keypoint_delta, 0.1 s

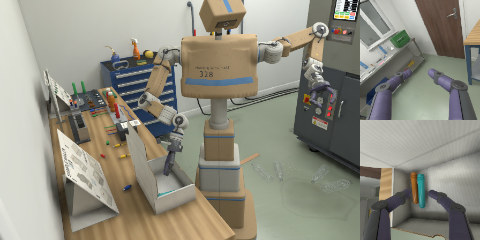R -115 761 992, -32 75 -58, -26 52 81, 35, tips 0 -26 146, 0 25 146. L 614 543 1140, -13 29 -95, -87 43 26, 32, tips 0 25 146, 0 -24 147. Base. Camera 865, -3 45 89, 100 7 0

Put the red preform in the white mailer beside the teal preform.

R479484537474492503502506509t500499500i500502500 L500500500496502501504498499t500500500i500500500 B500500500
